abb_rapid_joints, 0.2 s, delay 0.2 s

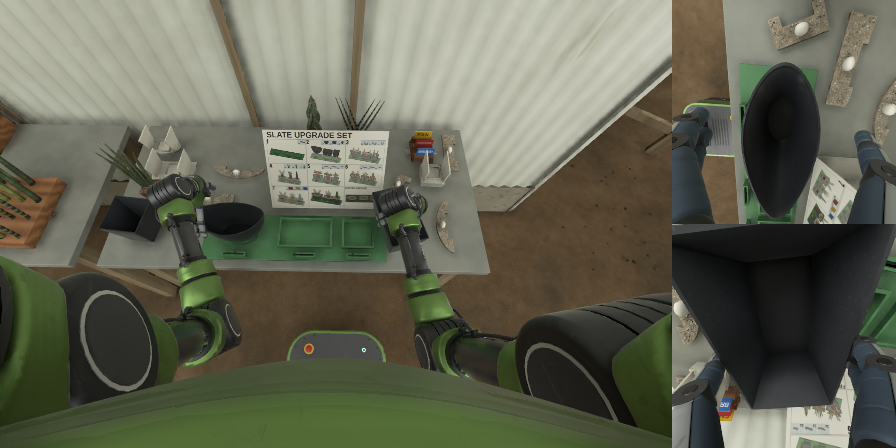R joints -11 1 93 -40 -78 -86, 533 -202 144, 24 7 -97, -27 96 0, 124, tips 0 -70 146, 12 71 147, -12 70 147. L joints 26 5 93 16 -62 148, 526 420 176, 0 7 -100, 100 -2 0, 126, tips 0 86 139, 12 -84 140, -12 -84 141. Torso joints 813. Base. Camera 94 1 997, 43 1 -90, 2 -100 0
T_ROB_R: MoveAbsJ [-10.8,0.6,92.5,-39.5,-78.1,-86.3], vmax, fine, tool0;
T_ROB_R: g_MoveTo 123.8;
T_ROB_R: Set_thumb [0.0,-70.4,146.3];
T_ROB_R: Set_index [11.5,70.6,146.8];
T_ROB_R: Set_middle [-11.5,70.5,147.1];
T_ROB_L: MoveAbsJ [26.4,5.3,93.4,16.5,-61.6,148.0], vmax, fine, tool0;
T_ROB_L: g_MoveTo 126.1;
T_ROB_L: Set_thumb [0.0,85.8,139.2];
T_ROB_L: Set_index [11.5,-84.3,140.5];
T_ROB_L: Set_middle [-11.5,-84.1,140.5];
Set_torso [812.9];
Set_base [0.0,0.0,0.0];

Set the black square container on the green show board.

T_ROB_R: MoveAbsJ [-23.0,1.2,95.1,-33.0,-70.4,-102.8], vmax, fine, tool0;
T_ROB_R: g_MoveTo 109.0;
T_ROB_R: Set_thumb [0.0,-47.0,151.3];
T_ROB_R: Set_index [11.5,51.5,151.6];
T_ROB_R: Set_middle [-11.5,50.6,151.9];
T_ROB_L: MoveAbsJ [36.8,13.4,84.5,17.8,-59.3,130.1], vmax, fine, tool0;
T_ROB_L: g_MoveTo 125.9;
T_ROB_L: Set_thumb [0.0,86.2,138.8];
T_ROB_L: Set_index [11.5,-84.3,140.4];
T_ROB_L: Set_middle [-11.5,-84.2,140.5];
Set_base [0.1,0.0,0.0];
